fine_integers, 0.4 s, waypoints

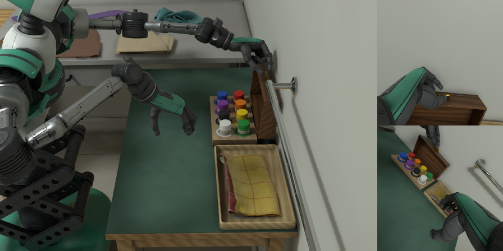R 506 -251 163, 0 0 -100, 97 25 0, 63, tips 15 8 124, 21 86 125, 4 86 125, -13 87 122, -27 89 109. L 789 5 201, 43 -62 -65, -90 -33 -28, 6, tips 15 -32 124, 16 -62 126, 6 -44 74, -10 -40 66, -22 -39 59. Base. Camera 560 -1279 898, -1 82 -58, 100 -1 -2
50606,-25102,16253,19183,24839,-56,6273,1462,802,12425,2149,8572,12505,408,8578,12496,-1280,8656,12153,-2713,8868,10936,78940,488,20056,20810,-16498,11607,570,1503,-3197,12445,1561,-6165,12552,625,-4370,7403,-983,-4009,6595,-2157,-3868,5920,0,0,0

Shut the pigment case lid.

50604,-25099,16256,19183,24840,-54,6286,1471,841,12421,2146,8591,12505,412,8597,12498,-1276,8712,12153,-2700,8870,10948,79277,212,18531,20806,-16502,11617,685,1494,-3131,12467,1540,-6278,12574,622,-4361,7416,-988,-4015,6625,-2079,-3881,5940,-1,5,3
